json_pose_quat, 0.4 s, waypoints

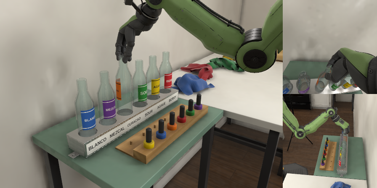R 598 -291 1056, 20 19 -96, 68 -73 0, 18, tips 15 29 124, 22 63 126, 3 62 126, -13 56 122. Base. Camera 330 396 1237, 27 -88 -38, -96 -29 -1
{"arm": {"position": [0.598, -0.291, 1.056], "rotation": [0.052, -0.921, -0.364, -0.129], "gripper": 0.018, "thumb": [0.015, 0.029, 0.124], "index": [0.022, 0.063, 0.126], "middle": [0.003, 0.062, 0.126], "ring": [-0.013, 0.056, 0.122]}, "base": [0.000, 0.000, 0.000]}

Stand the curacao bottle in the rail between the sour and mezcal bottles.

{"arm": {"position": [0.597, -0.285, 1.036], "rotation": [0.054, -0.915, -0.379, -0.128], "gripper": 0.004, "thumb": [0.017, 0.046, 0.119], "index": [0.020, 0.051, 0.122], "middle": [0.004, 0.055, 0.123], "ring": [-0.013, 0.057, 0.122]}, "base": [0.000, 0.000, 0.001]}
